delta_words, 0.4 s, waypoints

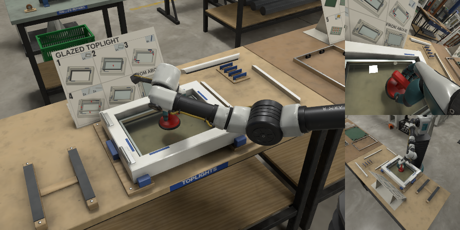R -56 710 927, -8 99 -6, 20 7 98, 45, tips 16 16 124, 21 77 125, 4 77 125, -12 78 122, -28 80 110. Base. Camera 1697, -4 61 79, 100 6 0

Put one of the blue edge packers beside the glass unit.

R right 1 up 53 away 2 tipaway 0 open 1t500500500i500500500m500500500r500500500l500500500 B500500500
